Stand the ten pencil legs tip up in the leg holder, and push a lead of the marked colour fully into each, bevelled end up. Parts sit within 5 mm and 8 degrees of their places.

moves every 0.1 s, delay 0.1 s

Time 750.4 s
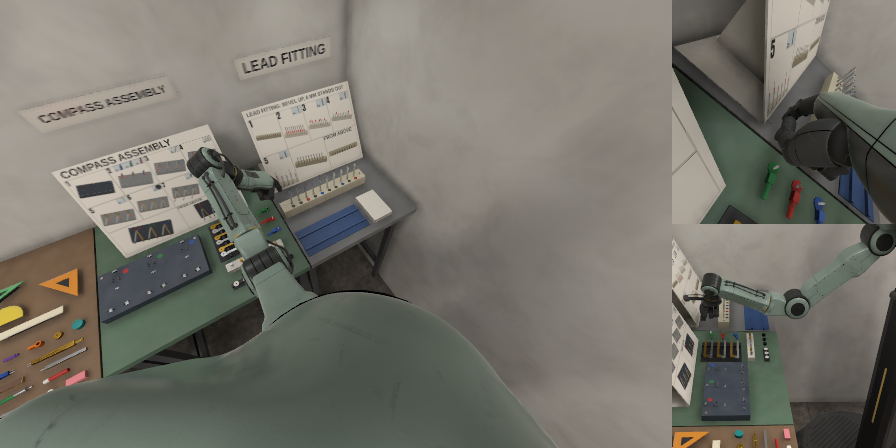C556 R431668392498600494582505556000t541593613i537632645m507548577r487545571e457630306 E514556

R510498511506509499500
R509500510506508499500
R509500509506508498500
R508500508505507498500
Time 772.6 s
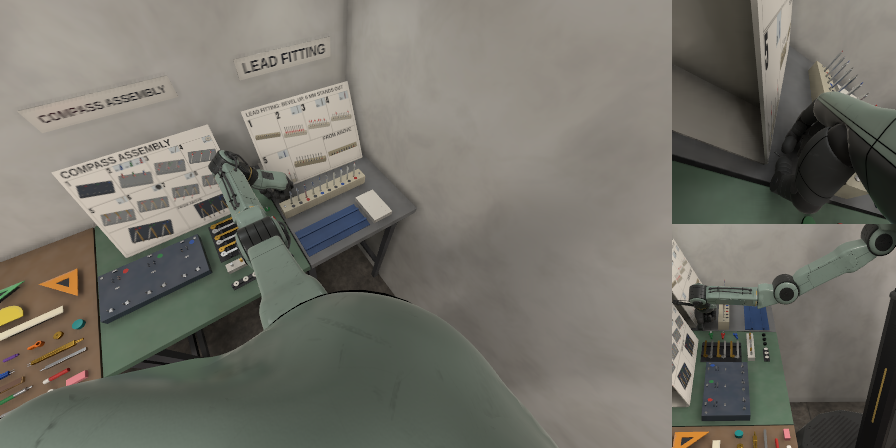C556 R442681406505600504595494531000t523542628i524571630m508553586r487549577e456617318 E514556

R502494497t500499500m500500501
R503492496t500501500i500499500m500500502r500499501
R503492496r500499502
Rm499500502
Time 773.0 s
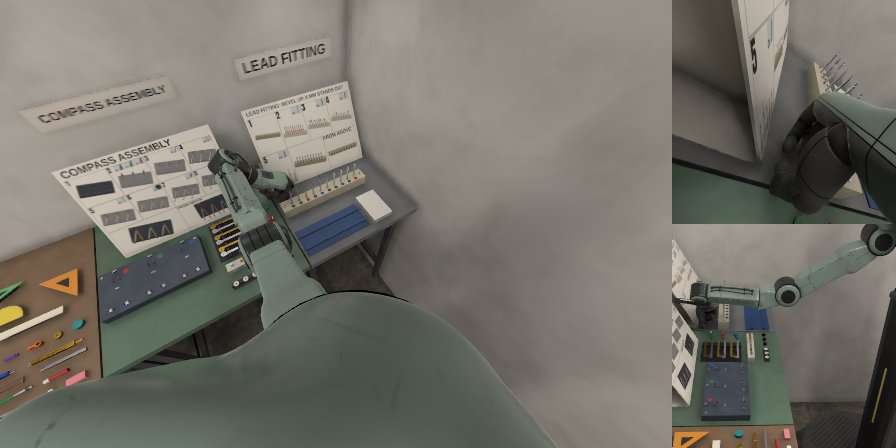C556 R443678405505600503595494531003t522540629i524572631m508553587r487549578e457620316 E514556

R501499499
Rm500500501
hold
R500500500
R498501503499504500500
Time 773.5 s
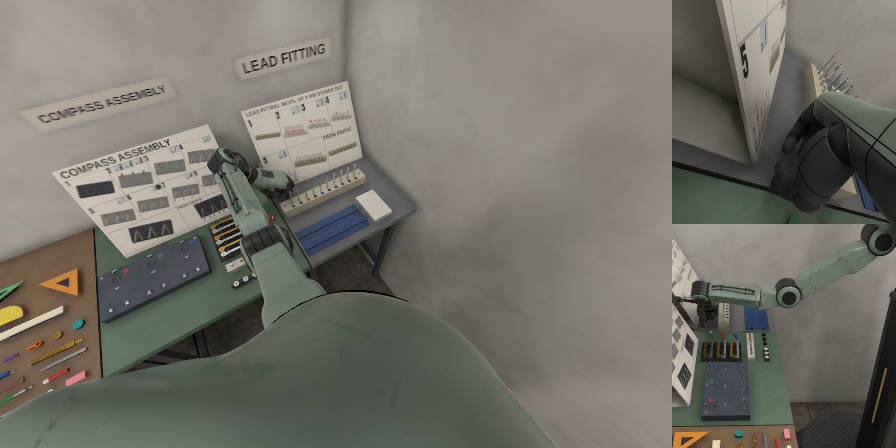C556 R444677404505600503595494531001t522541629i524571631m508552589r487548579e458621315 E514556

R497503505499508499500
R497503506499508499500
R497504505499506500500
R499503503499504500500
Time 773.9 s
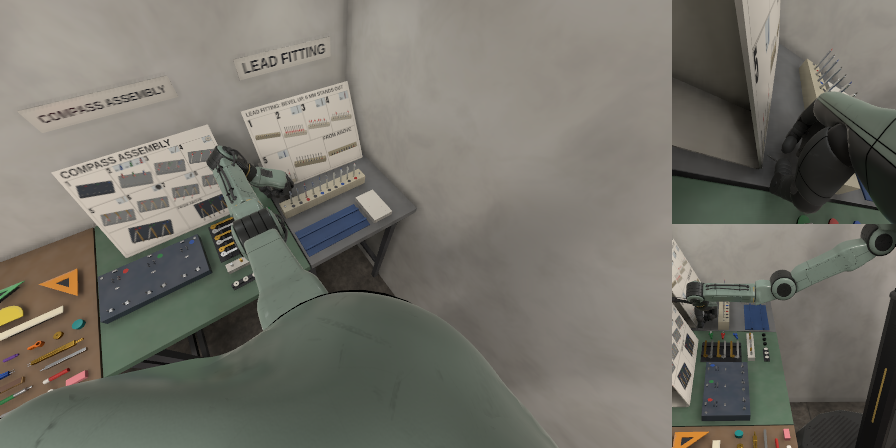C556 R443678406506600502597493522001t522541629i524571631m508552589r487548579e454610321 E514556

R500503502
R499503501e495473509
R499502500
R500502499
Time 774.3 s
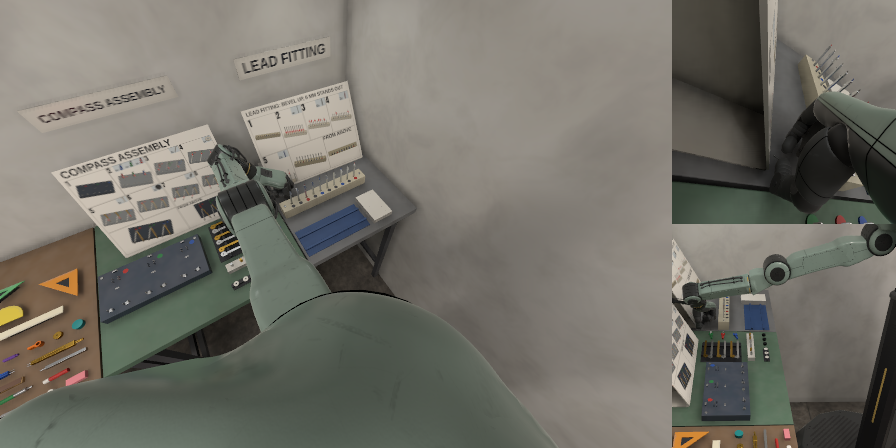C556 R442680407507600501598493519001t522541629i524571631m508552589r487548579e451595327 E514556

hold
hold
hold
hold
R499500502500499500500e503516493
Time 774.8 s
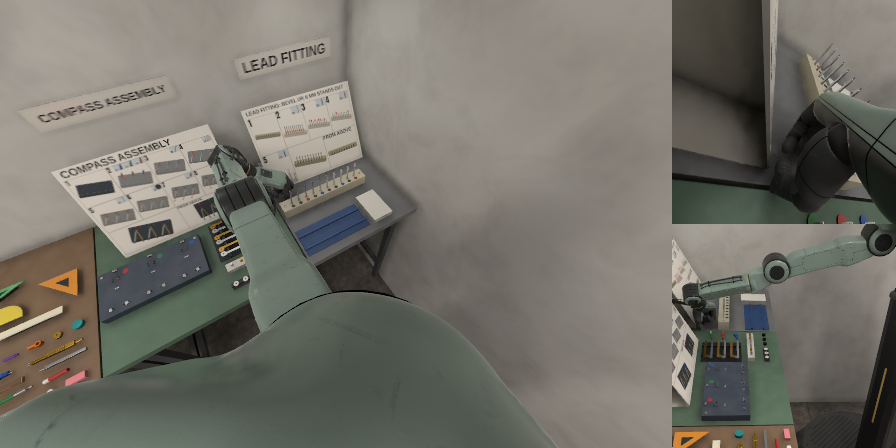C556 R442680407506600501598494519001t522541629i524571631m508552589r487548579e451595327 E514556

R499499502501497501500e507534488
R501499499501496501500e509540485
R502498499501496500500
R501500500502495500500
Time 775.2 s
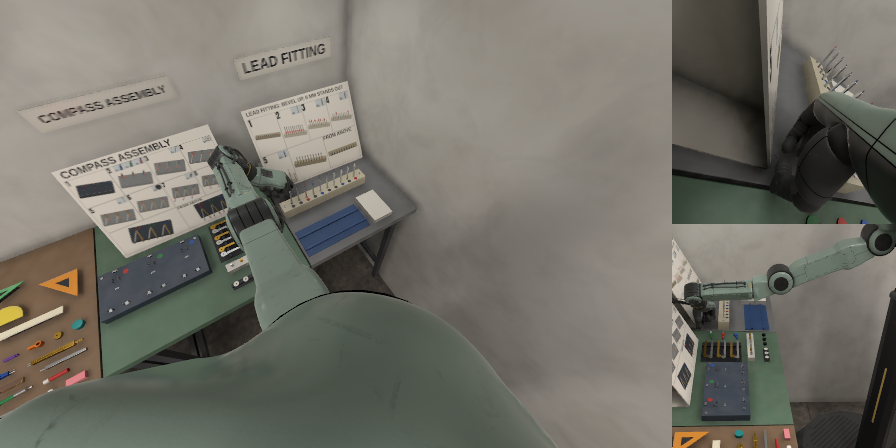C556 R442680407505600502597494523001t522541629i524571631m508552589r487548579e453606323 E514556

hold
R500501500500498500500
hold
hold
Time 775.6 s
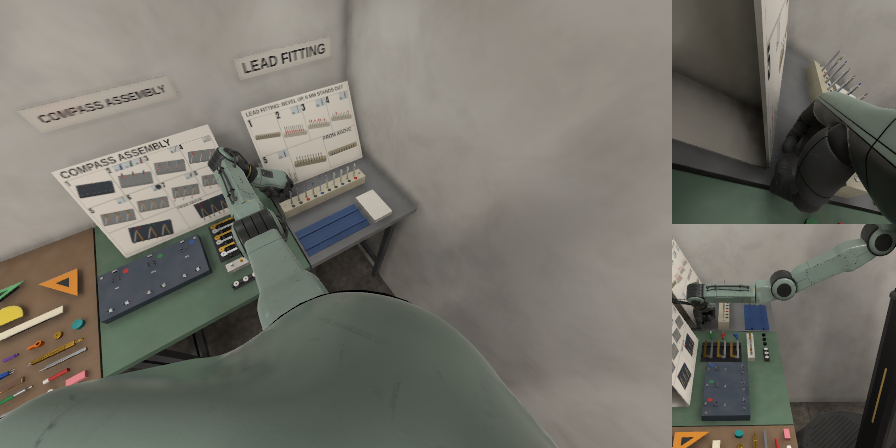C556 R442680408505600503596494527001t522541629i524571631m508552589r487548579e455612320 E514556

hold
R500501501
R500502501
R500503501
R500503500
